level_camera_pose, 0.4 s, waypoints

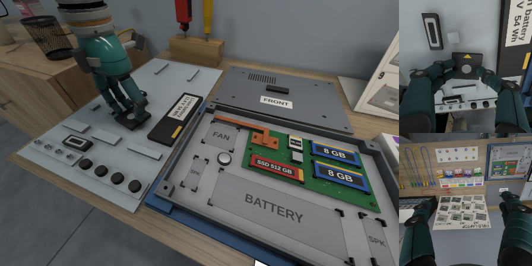R 468 -247 49, 0 100 0, -93 0 37, 126, tips 0 -75 146, 12 74 147, -12 74 147. L -154 211 253, -1 100 0, 83 0 -56, 38, tips 0 28 146, 12 -27 147, -12 -27 147. Base. Head 22 49. Camera 237, 0 75 66, 100 0 0
R617438262500600500407500537126t500500500i500500500m500500500 L461553313499600500583500444038t500500500i500500500m500500500 B500500500 E500500

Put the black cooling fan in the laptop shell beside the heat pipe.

L476542309499600500586500449024t500486496i500510497m500510497
